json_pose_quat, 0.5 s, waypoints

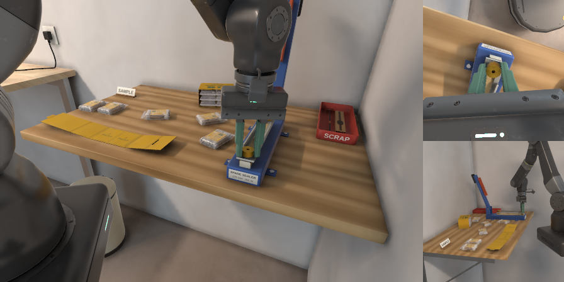R 444 108 69, 0 0 -100, -98 22 0, 24. Base. Camera 291 -281 309, 18 86 -47, 98 -20 1
{"arm": {"position": [0.444, 0.108, 0.069], "rotation": [0.000, 0.626, -0.780, 0.000], "gripper": 0.024}, "base": [0.000, 0.000, 0.000]}

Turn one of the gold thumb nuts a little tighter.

{"arm": {"position": [0.444, 0.108, 0.068], "rotation": [0.000, 0.623, -0.782, 0.000], "gripper": 0.050}}
